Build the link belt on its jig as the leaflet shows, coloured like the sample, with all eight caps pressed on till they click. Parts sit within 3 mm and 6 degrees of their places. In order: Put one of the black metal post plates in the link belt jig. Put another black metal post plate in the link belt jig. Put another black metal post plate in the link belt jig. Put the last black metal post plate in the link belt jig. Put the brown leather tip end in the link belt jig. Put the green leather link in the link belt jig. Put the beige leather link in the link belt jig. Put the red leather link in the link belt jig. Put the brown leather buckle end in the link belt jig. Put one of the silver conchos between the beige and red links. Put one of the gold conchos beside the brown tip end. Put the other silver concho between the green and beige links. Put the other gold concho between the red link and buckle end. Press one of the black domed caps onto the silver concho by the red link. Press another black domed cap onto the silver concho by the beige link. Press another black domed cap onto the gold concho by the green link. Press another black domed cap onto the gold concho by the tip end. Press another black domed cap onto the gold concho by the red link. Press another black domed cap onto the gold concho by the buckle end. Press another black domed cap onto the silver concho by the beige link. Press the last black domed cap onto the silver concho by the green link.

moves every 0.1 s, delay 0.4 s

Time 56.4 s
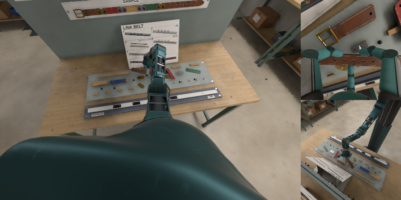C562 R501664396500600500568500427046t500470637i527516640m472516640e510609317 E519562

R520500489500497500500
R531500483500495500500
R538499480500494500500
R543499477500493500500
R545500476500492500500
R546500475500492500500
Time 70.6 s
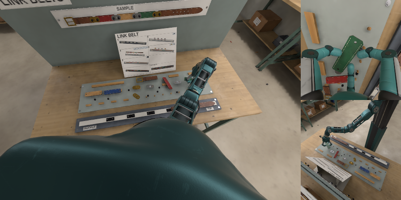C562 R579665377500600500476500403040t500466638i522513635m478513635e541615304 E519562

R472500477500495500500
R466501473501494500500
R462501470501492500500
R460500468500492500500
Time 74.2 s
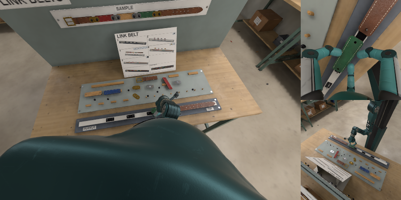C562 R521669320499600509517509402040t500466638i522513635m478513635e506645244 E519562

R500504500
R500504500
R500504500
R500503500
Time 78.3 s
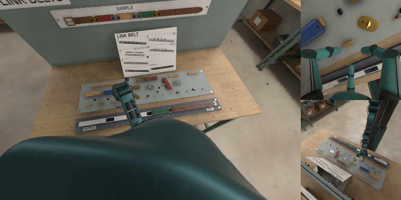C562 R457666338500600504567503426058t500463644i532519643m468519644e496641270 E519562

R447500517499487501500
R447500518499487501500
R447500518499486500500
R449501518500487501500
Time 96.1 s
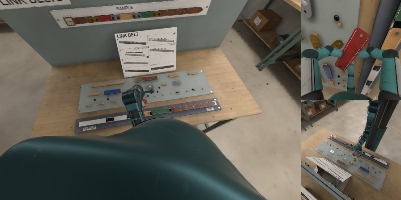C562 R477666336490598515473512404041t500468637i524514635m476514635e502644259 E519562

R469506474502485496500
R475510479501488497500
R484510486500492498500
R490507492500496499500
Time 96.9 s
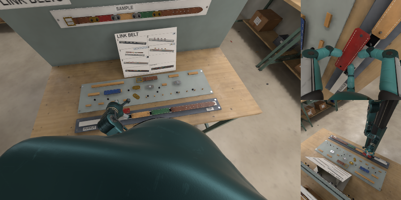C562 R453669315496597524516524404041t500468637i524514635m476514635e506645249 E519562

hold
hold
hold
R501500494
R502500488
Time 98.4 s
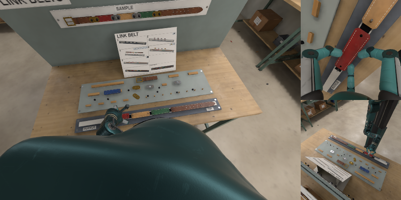C562 R453671307497597523518524404041t500468637i524514635m476514635e510645246 E519562

R500503500
hold
hold
hold
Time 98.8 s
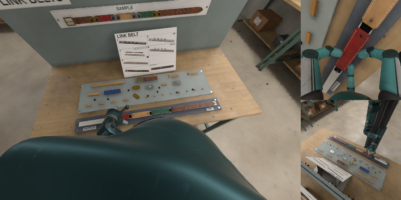C562 R452672307497597523517524404041t500468637i524514635m476514635e510645245 E519562

R500501500i498499500m502499500
R500503500t500501500i501501501m499501501
Rt500498503i506503505m494503505
Rt500497504i507504505m493504505
Rt500497504i507504505m493504505
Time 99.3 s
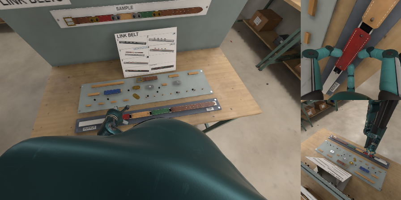C562 R452673307497597523518524404041t500468637i524514635m476514635e511645245 E519562

Rt500498502i503502502m497502502
hold
hold
R500496500
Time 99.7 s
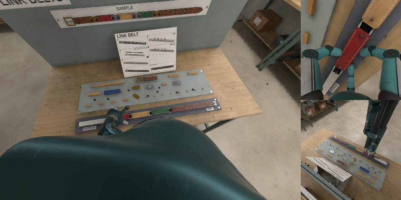C562 R452674307497597523518524404051t500465640i529517639m471517640e511645245 E519562

R500493500
R500491500
R500490501500501500500t500499502i501501502m499501502
R503486507500503501500
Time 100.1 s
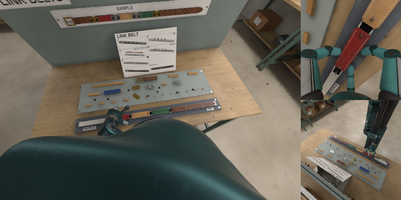C562 R453674307497597523518523404055t500464641i531518641m469518641e511645245 E519562

R508484516500505502500
R515488529499510502500i500500501
R521494540498514502500
R525499547496516503500
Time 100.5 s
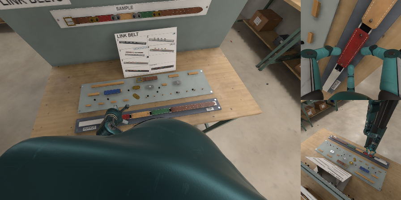C562 R453670307496597523517524404057t500464642i532518642m468518642e510645246 E519562

R526500550496517503500
R527500552495518502500
R527499552495518502500
R527499552495518502500
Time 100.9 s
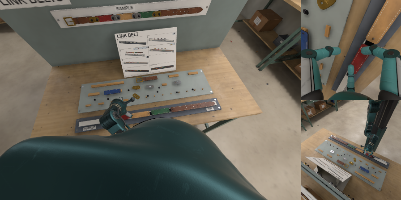C562 R459666320497598522501522402058t500463643i532519643m468519643e504645250 E519562

R527500551495519501500
R527500551494519500500
R527500551494518500500
R526499551495518500500
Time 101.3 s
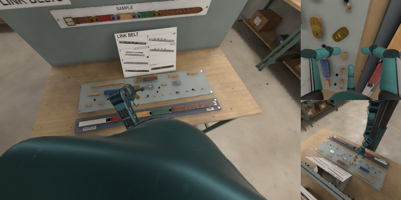C562 R470666341497599514476513404057t500463643i532519643m468519643e497643263 E519562

R526499552496518500500
R526500552497518500500
R526501550497518499500
R522505542498515499500
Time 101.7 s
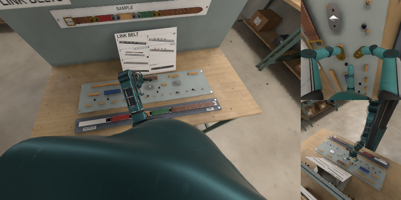C562 R481666362499600505451504413057t500463643i532519643m468519643e494636283 E519562

R517509533500512499500
R510510521501508500500
R505507512
R502504505501502500500
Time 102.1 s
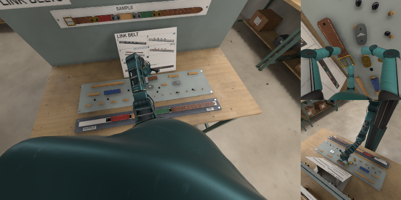C562 R492666383500600499431499428057t500463643i532519643m468519643e494622304 E519562

R500502502
hold
hold
hold
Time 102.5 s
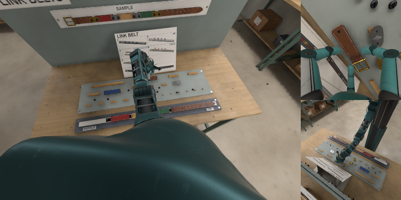C562 R496670391500600499424499435057t500463643i532519643m468519643e495611315 E519562

hold
R500504501
R499509501
R499511501
R500510501t500501498i499499498m502499498
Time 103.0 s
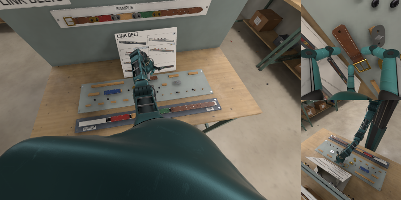C562 R496670391500600500424500435057t500463643i532519643m468519643e495610315 E519562

R500507501t500502499i497498499m503498499
R500505500t500504498i494497498m506497498
R500503500t500504499
hold
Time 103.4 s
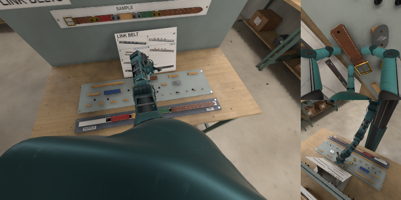C562 R495674392500600500424500435057t500463643i532519643m468519643e494610316 E519562

Rt500502499
Ri497498499m502499499
hold
Rt500502498i497498497m502499498
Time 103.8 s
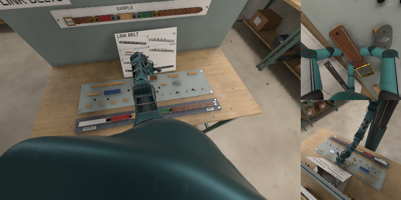C562 R495675392500600500424500435049t500467641i529517642m473516641e494609316 E519562

hold
hold
hold
hold
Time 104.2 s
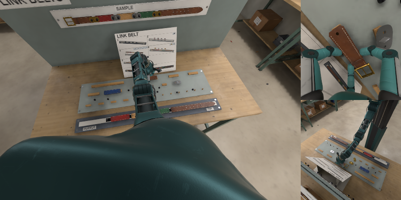C562 R496675392500600500424500435048t500467640i529516641m473515640e494609316 E519562

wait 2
R500498500
R500493500e500494499
R500485499e500485499
R500478500e500478500
R500473499e500478499
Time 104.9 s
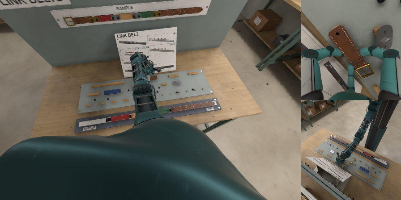C562 R496676392500600500424500435047t500468639i529517640m474515639e494609316 E519562

R500471500e500479499
R500475500e500479499
R500478500e500478500
R500479500e500478500
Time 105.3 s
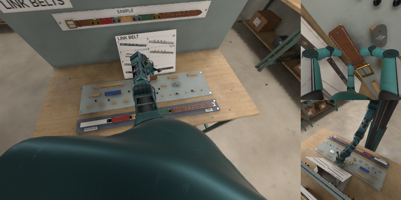C562 R496675392500600500424500435047t500468639i529517640m474515639e494609316 E519562

R500480500e500478500
R500480500e500478500
R500478500e500478500
R500478500e500479500
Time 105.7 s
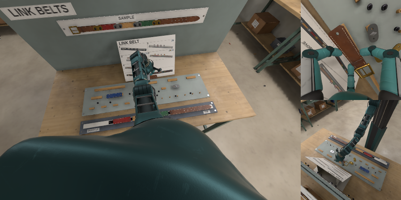C562 R495674392500600500424500435047t500468639i529517640m474515639e494609316 E519562

R500481500e500479500
R501487499e500480501
R501494500
hold
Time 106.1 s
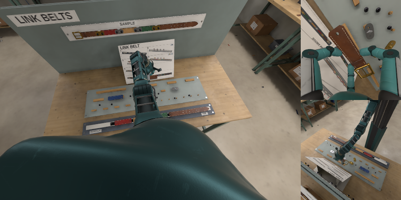C562 R495674392500600500424500435047t500468639i529517640m474515639e494609316 E519562

hold
hold
hold
R492502491
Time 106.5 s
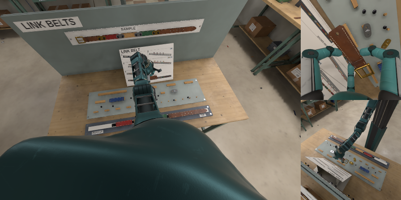C562 R496676392500600500424500435047t500468639i529517640m474515639e494609316 E519562

R483505483
R475513475
R471520472
R469528468
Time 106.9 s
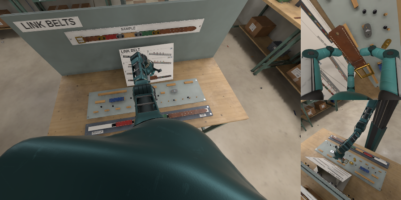C562 R496676392500600500424500435047t500468639i529517640m474515639e494609316 E519562

R468531468
R468531467
R466527465499501500500
R464518463
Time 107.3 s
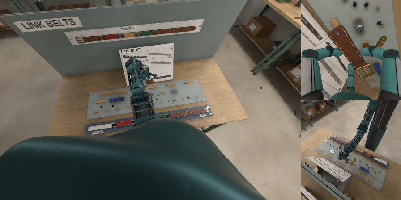C562 R487681383500600500424500435047t500468639i529517640m474515639e491618308 E519562

R462509461
R461503460500500500500
R460501459
R460499460
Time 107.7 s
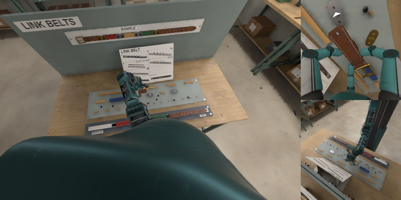C562 R473693369500600500423500436047t500468639i529517640m474515639e486625297 E519562

R461499460499501500500
R461500461
R460500461
R460500460499500500500
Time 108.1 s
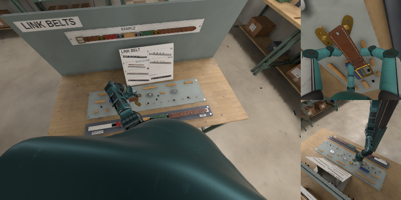C562 R458695352500600500423500436047t500468639i529517640m474515639e481631287 E519562

R461500460
R461500460
R462501461
R467506467
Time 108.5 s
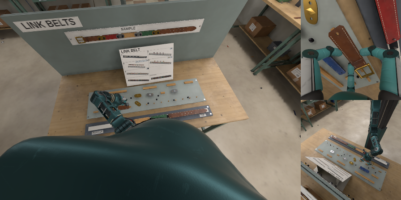C562 R441695336501600500422500437047t500468639i529517640m474515639e475632279 E519562

R474509475
R484509483499501500500
R491507491
R497504496
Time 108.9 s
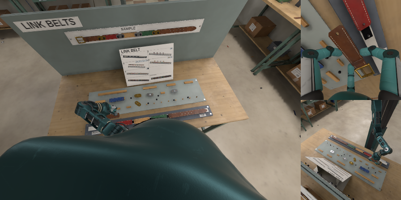C562 R426696319501600500422501437047t500468639i529517640m474515639e467630273 E519562

R498501499
hold
hold
hold
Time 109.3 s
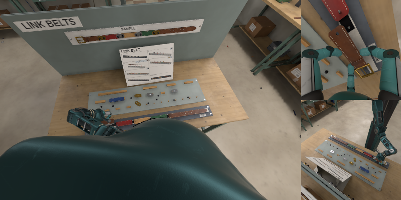C562 R418699311501600499422501438047t500468639i529517640m474515639e461627271 E519562

hold
hold
R501500495
R502501491
R502502488500499501500
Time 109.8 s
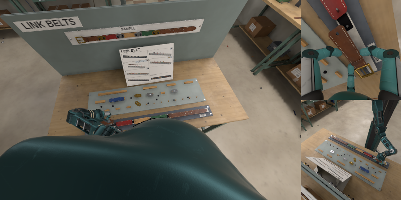C562 R417699311501600499422500438047t500468639i529517640m474515639e460627271 E519562

R502502489
R502503491
R501502495
R500503498
R500503500
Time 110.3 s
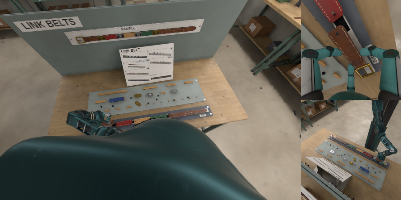C562 R418700308501600499422500437047t500468639i529517640m474515639e462629269 E519562

R500503500
R500503500
R500504500
R500504500
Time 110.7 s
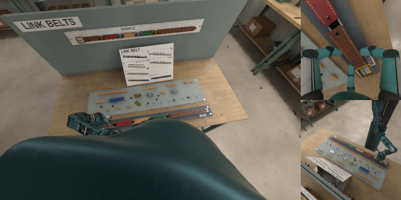C562 R418701305500600499422499437047t500468639i529517640m474515639e463630268 E519562

R500503500
hold
hold
hold
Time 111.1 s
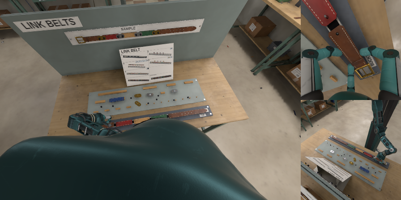C562 R418703305500600499422499437047t500468639i529517640m474515639e463630268 E519562

R501501500
R501502500
R500502500t500500501i498499501m499500501
Rt500497503i502501503m496502503
Rt500494505i504502504m493504505
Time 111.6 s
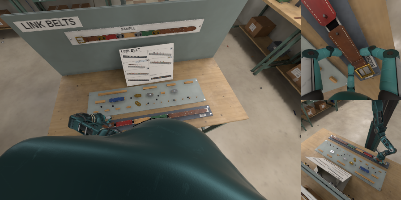C562 R418703305500600499422499437047t500468639i529517640m474515639e463629268 E519562

Rt500495503i504502503
Ri503502502
hold
hold
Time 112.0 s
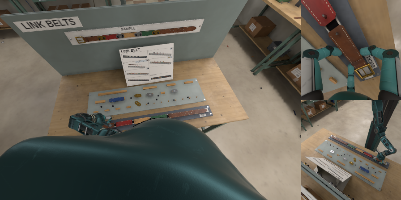C562 R418704305500600499422499437051t500466641i530517642m472516641e462629268 E519562

hold
R501497500t500499501
R501493500
R500491500t500500501
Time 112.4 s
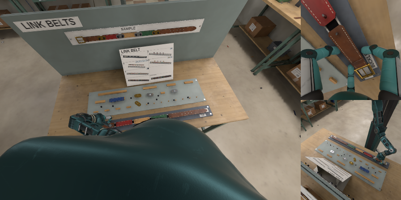C562 R418704305500600499422499437059t500462644i533519645m467519644e462629268 E519562

R501490500t500503498i497499496m502499496
R506487505t500506492i496497493m504498493
R514484511500501500500t500505493i496498493m504498493
R525488520500502500500i497498496m503498496
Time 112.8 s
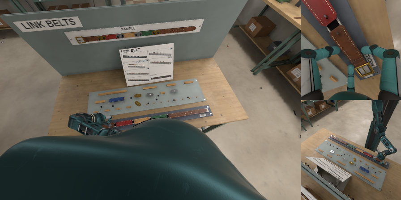C562 R418702305500600499422499437060t500461645i533519645m467519644e463630268 E519562

R536495528500502500500i499499498
R542499533500502500500t500501500i499500500
R544500535500502500500t500499504i496498498m504498498
R544500536501503500500t500498503i500500499m500500499
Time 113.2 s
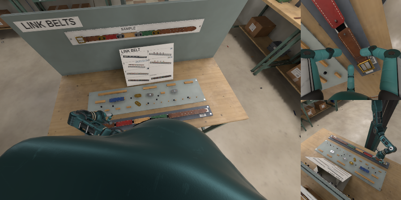C562 R422697308500600499422499438050t500467638i529517638m471517637e466631268 E519562

R545500536t500500499i500500499m500500499
R545500536501502499500t500502496i502501501m498501501
R544500535501503499500
R544500535
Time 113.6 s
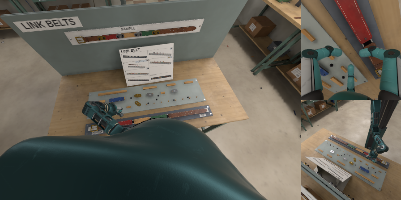C562 R439696322500600498420499440046t500467640i527515636m474515636e475635271 E519562

R544500536501502500500
R545500536500503500500
R545500535
R544499535501503499500
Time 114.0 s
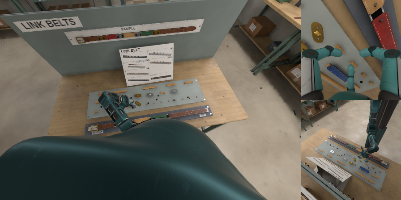C562 R457696337500600499418499443047t500468637i528516637m472516636e483637276 E519562

R544499536
R544500536501502499500
R543502535501502500500
R537505530501503500500
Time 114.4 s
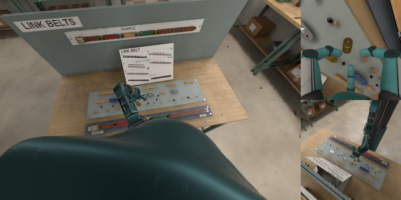C562 R475696352499600499416499446048t500468636i528516637m472516637e489635283 E519562

R529509523
R519509514
R510507508
R504503503
